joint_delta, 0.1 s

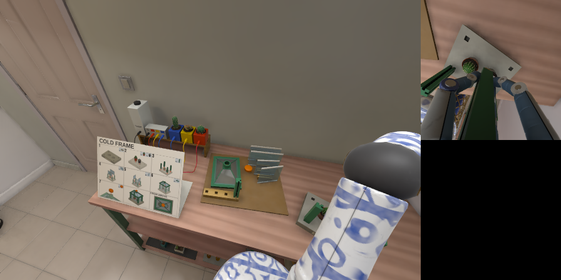R joints 12 33 -35 87 20 67 58, 461 -296 167, 0 1 -100, -33 -94 -1, 15, tips 0 -30 150, 7 5 147, -7 5 147. Torso joints 508. Base. Camera 22 173 722, 74 19 -64, 25 -97 0

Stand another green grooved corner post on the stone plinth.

R559552490453538506459485t500508498i495494496m505494496 B500500500
